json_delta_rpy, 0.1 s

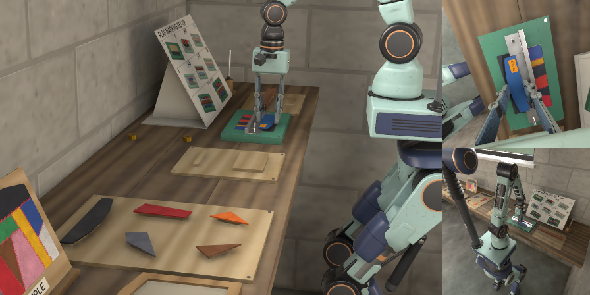R 372 36 44, 1 0 -100, 100 -3 1, 35. Base. Camera 213 1910 525, 15 -94 -30, -99 -16 2

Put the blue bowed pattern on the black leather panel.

{"arm": {"grip": 0.33}}
